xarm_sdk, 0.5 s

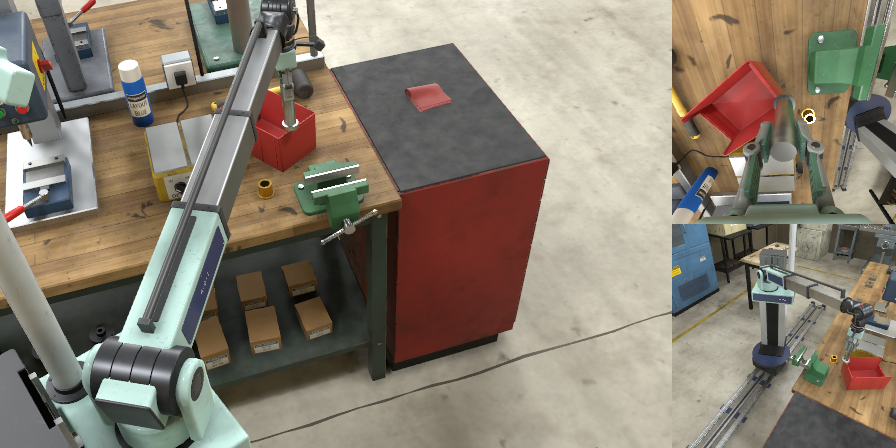R 749 591 258, 0 0 -100, -38 -92 0, 30. Base. Camera -78 -739 1315, 41 58 -70, 79 -62 -4
arm.set_servo_cartesian([748.8, 591.0, 258.3, -179.9, 0.0, -22.4])
arm.set_gripper_position(267)
base.move(0.0, 0.0, 0.0)

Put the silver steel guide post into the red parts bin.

arm.set_servo_cartesian([747.5, 589.7, 262.8, -179.8, 0.0, -22.4])
arm.set_gripper_position(0)
base.move(12.0, -4.2, 1.5)
